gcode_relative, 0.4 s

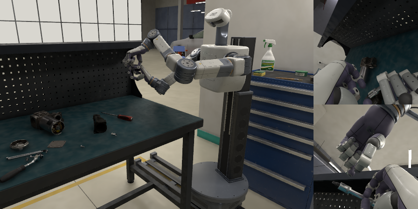R 608 -105 1056, 96 -28 -7, 0 -26 97, 0, tips 17 38 106, 19 53 108, 7 45 63, -10 43 56, -22 42 51. L 602 -54 1084, 25 16 -95, -92 34 -18, 11, tips 17 -28 106, 18 -65 108, 6 -44 74, -10 -40 66, -21 -39 60. Base. Camera 912 1242 1283, -32 -90 -30, -94 34 0

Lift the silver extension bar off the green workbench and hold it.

T2 G91 G1 X10.7 Y-4.0 Z-19.2 A-3.3 B1.6 C-2.0 S11.5
